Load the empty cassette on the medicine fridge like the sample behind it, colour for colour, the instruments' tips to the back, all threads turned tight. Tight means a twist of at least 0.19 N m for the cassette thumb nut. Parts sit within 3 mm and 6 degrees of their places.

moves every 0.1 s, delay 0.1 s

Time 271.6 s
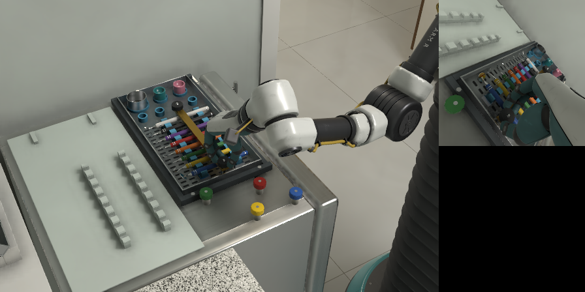C542 R498714477498600502436497577017t515529624i524561625m506560625r490541556l478542551e583693489

R501497499501524500500
R501497499500511500500
hold
hold
R501497499500498500500t504513497i499493498m500494498
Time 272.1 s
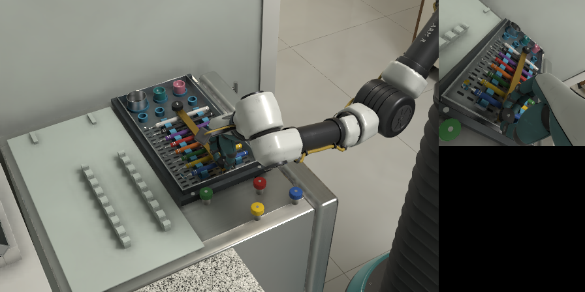C542 R498714477499600503454497589017t515529624i524561625m506560625r490543556l478542551e580688487

R501497499500493501500t501506499i499497499m500497499
R501498498500476501500t500499500i500501500m500501500
R500498498500458500500t500497500i500503500m500503500
R501498499500448500500t500497500i500503500m500503500
R501498500500446500500
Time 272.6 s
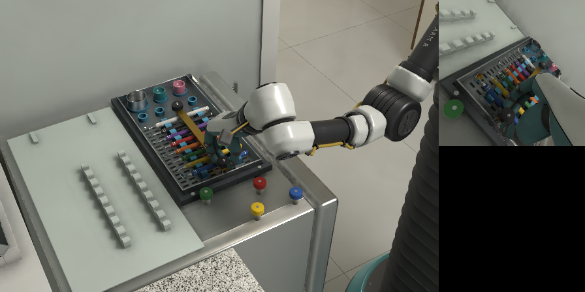C542 R498713477498600502416497554023t515526624i524564626m506564625r490543556l478542551e587697493

R502498500500447501500t500501500
R501498500500447501500i500502500m500502500r500499502l500499501
R502498500500447500500r500500503l500500503
R502498500500447500500m500502500r500499503l500499503
R501498500499448500500
